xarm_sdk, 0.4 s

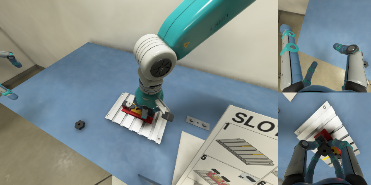R 326 -56 81, 0 -1 -100, 41 91 -1, 26, tips 0 -20 122, 20 0 123, 0 19 122, -20 0 123. L 428 372 214, 48 11 -87, 45 -88 14, 61, tips 0 37 123, 92 0 112, 0 -37 123, -96 0 109. Base. Head -6 52. Camera 151 -8 411, 61 -6 -79, -10 -99 0
right.set_servo_cartesian([325.9, -56.3, 81.0, -179.6, 0.2, 155.8])
right.set_gripper_position(178)
right.move_thumb(0.0, -20.3, 122.3)
right.move_index(19.9, 0.0, 122.7)
right.move_middle(0.0, 19.5, 122.2)
right.move_ring(-19.8, 0.0, 122.6)
left.set_servo_cartesian([428.2, 371.8, 214.4, 170.8, -28.3, 31.4])
left.set_gripper_position(412)
left.move_thumb(0.0, 37.1, 122.8)
left.move_index(92.2, 0.0, 112.1)
left.move_middle(0.0, -37.4, 123.3)
left.move_ring(-95.7, 0.0, 109.1)
base.move(0.0, 0.0, 0.0)
head.move(-5.9, 52.0)

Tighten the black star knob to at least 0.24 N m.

right.set_servo_cartesian([326.1, -56.7, 81.6, -179.9, 0.4, 107.8])
right.set_gripper_position(78)
right.move_thumb(0.0, -6.7, 115.4)
right.move_index(-1.6, 0.0, 111.2)
right.move_middle(0.0, 0.2, 111.7)
right.move_ring(1.2, 0.0, 111.4)
left.set_servo_cartesian([427.9, 371.7, 214.5, 170.9, -28.3, 31.4])
left.set_gripper_position(418)
left.move_thumb(0.0, 37.3, 122.9)
left.move_index(95.5, 0.0, 108.9)
left.move_middle(0.0, -38.1, 123.4)
left.move_ring(-95.8, 0.0, 109.1)
